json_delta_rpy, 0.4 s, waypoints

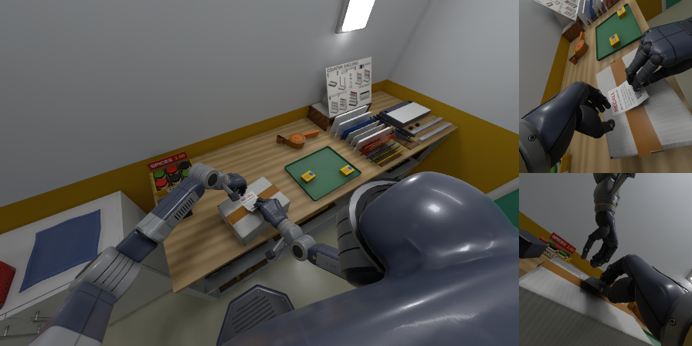R 404 -204 137, 75 9 -66, 65 9 75, 0, tips 15 43 124, 24 54 124, 7 54 125, -10 43 56, -22 42 50. L 479 -146 161, -2 7 -100, -35 93 8, 23, tips 15 -28 124, 21 -66 125, 4 -66 125, -13 -66 122, -28 -68 109. Base. Head -29 51. Camera 100 -39 781, 55 -31 -77, -49 -87 0

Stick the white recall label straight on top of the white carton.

{"right": {"position": {"x": -3.3, "y": -0.4, "z": -7.8}, "rotation": {"roll": -0.1, "pitch": 0.0, "yaw": 0.0}, "thumb": {"thumb_x": 0.9, "thumb_y": 9.5, "thumb_z": -3.6}, "index": {"index_x": -1.2, "index_y": -4.9, "index_z": -1.7}, "middle": {"middle_x": -0.6, "middle_y": -4.9, "middle_z": -2.2}, "ring": {"ring_x": -0.1, "ring_y": 0.2, "ring_z": -0.1}, "little": {"little_x": 0.5, "little_y": -0.4, "little_z": 0.3}}, "left": {"position": {"x": 2.6, "y": -15.9, "z": -1.7}, "rotation": {"roll": -0.3, "pitch": -0.2, "yaw": 0.1}, "thumb": {"thumb_x": 0.4, "thumb_y": -0.4, "thumb_z": 0.3}, "index": {"index_x": 0.2, "index_y": -0.1, "index_z": 0.3}, "middle": {"middle_x": 0.0, "middle_y": 0.0, "middle_z": 0.3}, "ring": {"ring_x": 0.0, "ring_y": 0.2, "ring_z": 0.0}, "little": {"little_x": 0.0, "little_y": 0.2, "little_z": 0.0}}, "base": {"forward": -0.2, "left": 0.1, "turn_left": 0.0}}
